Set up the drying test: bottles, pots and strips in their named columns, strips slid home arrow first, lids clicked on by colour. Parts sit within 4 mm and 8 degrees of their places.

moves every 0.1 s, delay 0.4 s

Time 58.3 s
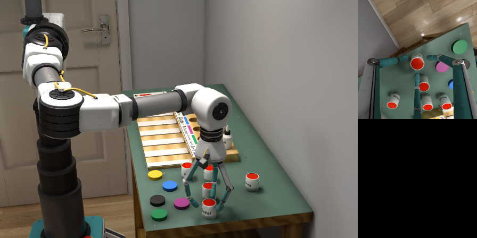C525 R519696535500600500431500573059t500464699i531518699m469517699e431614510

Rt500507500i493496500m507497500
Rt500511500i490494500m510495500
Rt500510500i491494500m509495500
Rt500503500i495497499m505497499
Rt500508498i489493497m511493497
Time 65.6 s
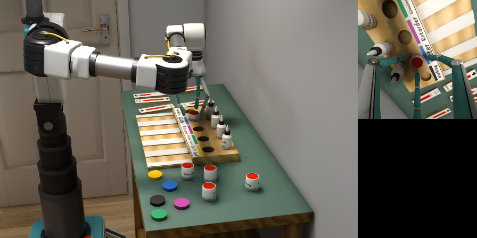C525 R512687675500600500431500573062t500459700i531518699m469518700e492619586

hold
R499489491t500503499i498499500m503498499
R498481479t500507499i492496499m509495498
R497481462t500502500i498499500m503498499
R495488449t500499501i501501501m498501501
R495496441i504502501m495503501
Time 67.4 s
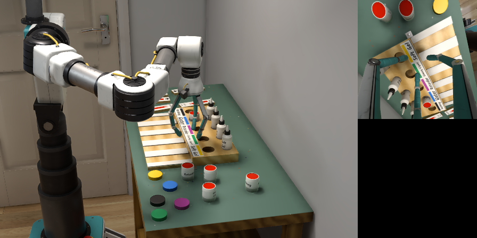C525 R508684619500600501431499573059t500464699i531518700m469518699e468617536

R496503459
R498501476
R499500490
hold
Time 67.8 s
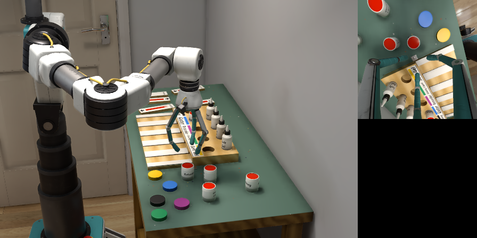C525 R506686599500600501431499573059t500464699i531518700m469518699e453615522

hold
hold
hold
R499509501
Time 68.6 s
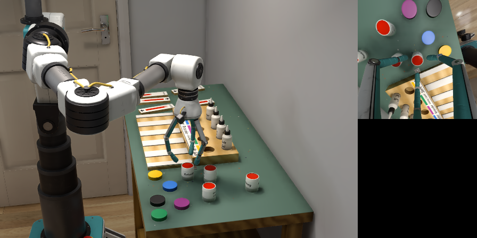C525 R505688585500600500431500573059t500464699i531518700m469518699e444615517

R499505501
R499500501
hold
hold
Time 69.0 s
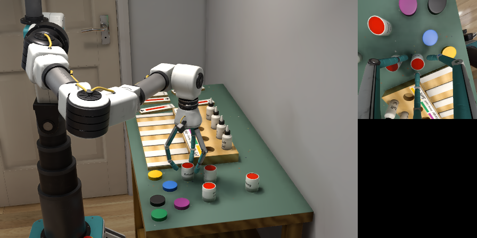C525 R505696585499600500431499573059t500464699i531518700m469518699e445617517

Rt500505500i495497500m505497500
Rt500511500i490494500m510494500
Rt500512500i490494500m510494500
Rt500502500i498499500m502499500
Rt500506499i491495498m508495498
Rt500511497i486492496m514492496
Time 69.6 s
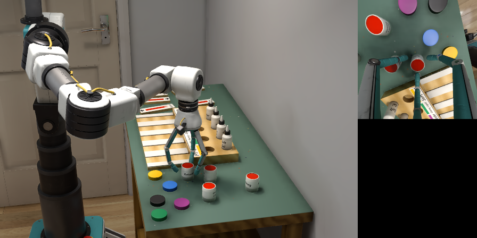C525 R505697585500600500431500573057t500465699i530518700m470518699e445618517

R499492502t500510498i488493497m512493497
R499480504t500510497i488493496m513493496
R501469515i487492496e509490504
R503463530t500510497m513492496e522490513
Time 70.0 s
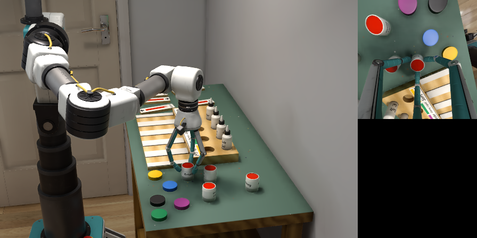C525 R505697585500600500431500573040t500473699i523513700m477513699e445618517

R506466545i486492496e534492522
R507474555t500512497i484491495m515490495e540496529
R507483560t500513497i482490494m517489494e543499535
R508490563t500514496m518489493e543501539
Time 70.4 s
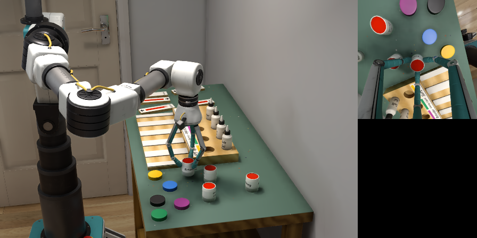C525 R505693586500600500431500573034t500476699i520512699m480512699e446616517

R508494564
R508496564
R508496563
R508496563
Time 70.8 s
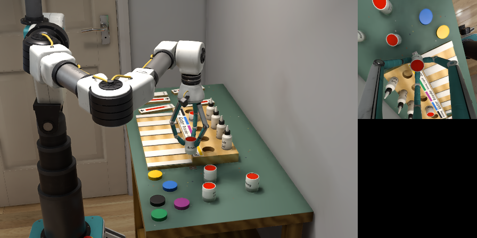C525 R508682602500600500431500573034t500476699i520512699m480512699e460614527

R508499563
R508503563e527501552
R506510555
R505517542
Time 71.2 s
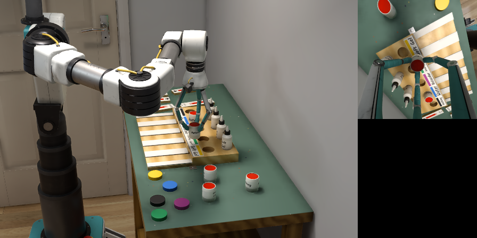C525 R512680627499600500431500573033t500476698i519512699m480512699e475615544

R502518525
R501512511
hold
hold
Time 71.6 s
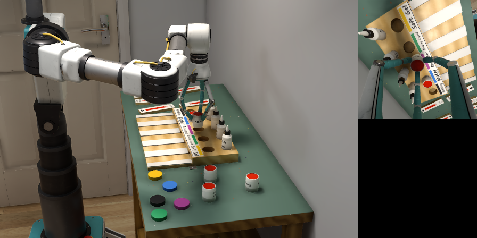C525 R515681647499600500431500573033t500476698i519512699m480512699e486615563

hold
hold
R498500501
R498502501
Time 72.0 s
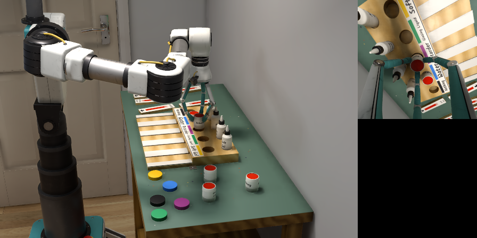C525 R516687656499600500431500573033t500476698i519512699m480512699e488618569

R498504500
R498505500
R498505500
R499505501
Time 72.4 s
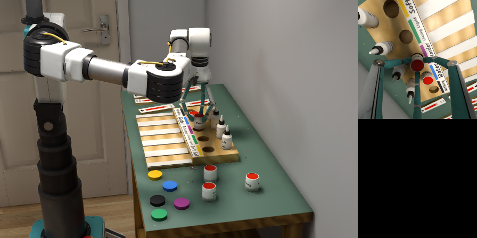C525 R516687656500600500431500573033t500476698i519512699m480512699e488618569

R499505501t500513497
R499505501
R499506501
R499506501
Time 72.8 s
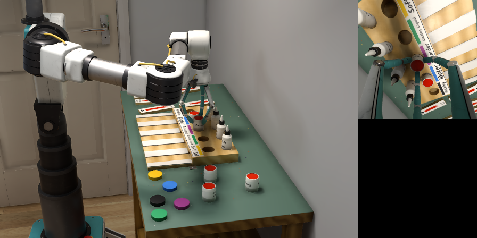C525 R516689655500600500431499573033t500476698i519512699m480512699e488620568

R499506501
R499504501
hold
hold
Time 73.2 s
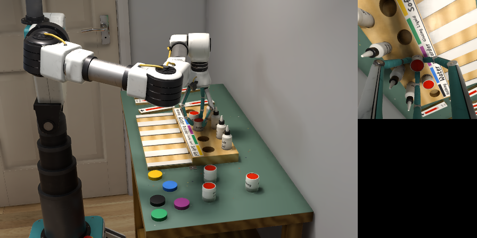C525 R516692655500600500431500573033t500476699i520512699m480512699e487621568

Rt500509498i488493496m512493496
R499499501t500502499i497498499m503498499
Rt500499500i501500500m499500500
Rt500499500i501501500m499501500
R499498501t500498500i502501500m499501500
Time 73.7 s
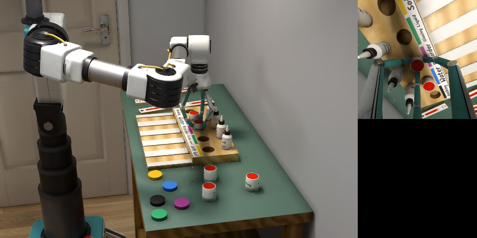C525 R516693656500600500431500573035t500475699i520512699m479512699e487622569

R499496501t500498500i502501500m498501500
R499486500t500493500i507504500m494503500
R499474497t500491500i509505500m491505500
R500465484
R502463468
R504473452
R505485441e478490453
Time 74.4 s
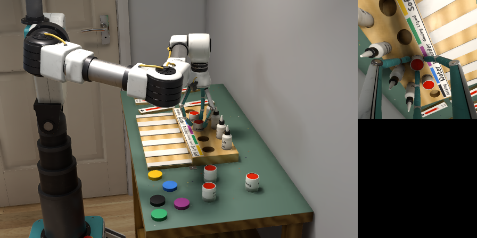C525 R516691655500600500431500573046t500470699i526515699m475515699e487621569

R505498437t500500501m500500501e473495450
R505504436
R505508437499500500500
R505509437
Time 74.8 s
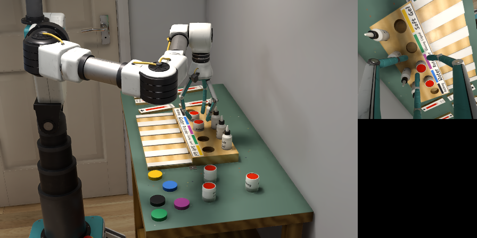C525 R517680643500600500431500573059t500464699i531518699m469518699e484616560

R505510437
R505510437
R505510437
R506509439e467497470
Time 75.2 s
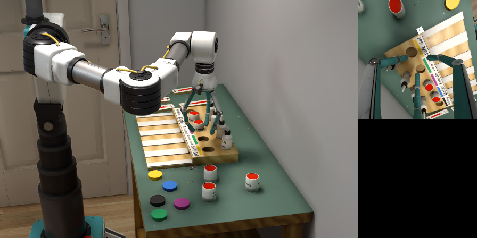C525 R519681622500600501431499573059t500464700i531518699m469518700e474615542

R504508446
R504506456
R501503473
hold
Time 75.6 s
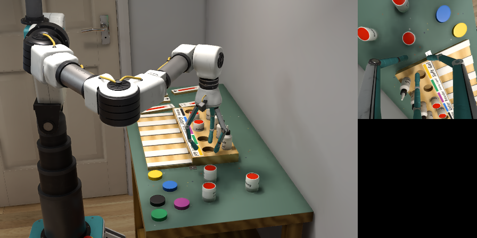C525 R521685596500600500431500573059t500464700i531518699m469518700e462616529

hold
hold
hold
hold
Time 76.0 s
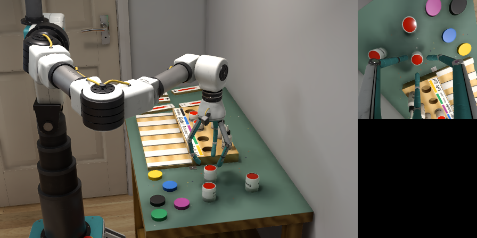C525 R523688581500600500431500573059t500464700i531518699m469518700e453615522

R499509501
R500520501
R500525501
R500521501
R499512501
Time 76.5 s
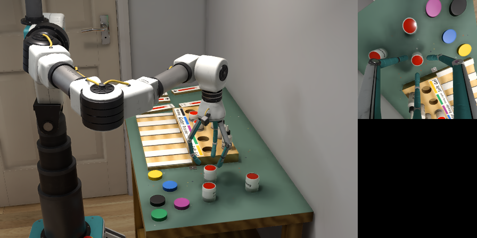C525 R523688581500600500431500573059t500464700i531518699m469518700e453615522

hold
R498500501
hold
hold
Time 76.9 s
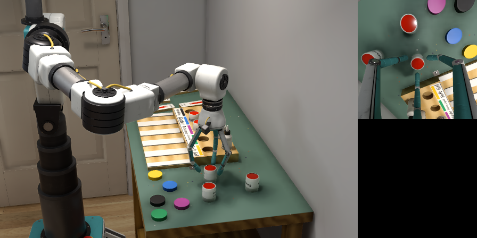C525 R523695581500600500431500573059t500464700i531518699m469518700e453618522

Rt500503500i498499501m503498500
Rt500509500i493496501m508495500
Rt500513500i490494500m511494500
Rt500502499i498499499m502499499
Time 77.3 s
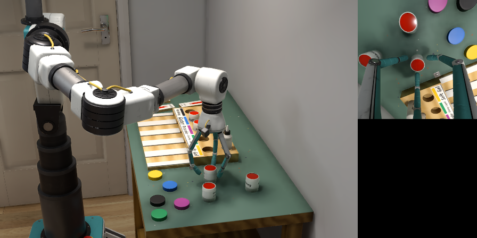C525 R523697581500600500431500573059t500464700i531518699m469518700e453618522

Rt500506499i492495498m508496498
Rt500512497i485491496m514492496
Rt500519495i478487493m522487493
Rt500501500i498499500m502499500
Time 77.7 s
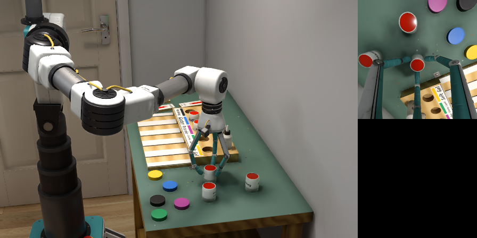C525 R523697581500600500431500573039t500475700i524514700m478513700e453618522

Rt500506498i491495497m509495497
R499499501t500511497i484491495m516490495
R499497501t500514496i481490494m518489494
R499488504
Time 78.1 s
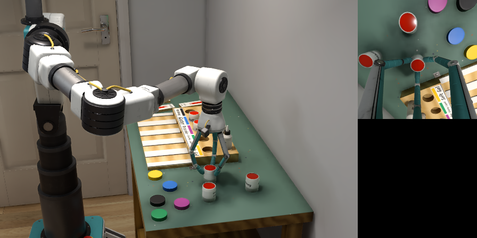C525 R523697581500600500431500573034t500477699i521512699m480512699e453618522

R499476509
R499467523
R500464537
R499470549e526492521
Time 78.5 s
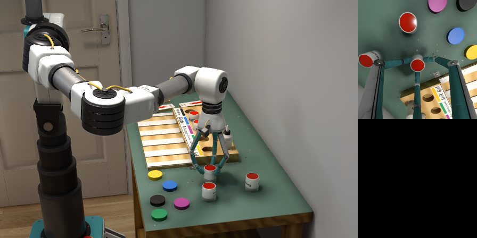C525 R523697581500600500431500573034t500477699i520512699m480512699e453618522

R499478556e530494526
R498488560e531496529
R499496559
R499507548
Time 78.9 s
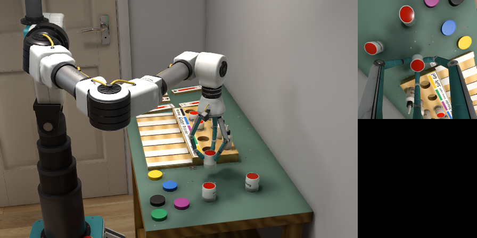C525 R523686590500600500431500573034t500477699i520512699m480512699e457616525

R499515533
R499513517
R499507507
hold
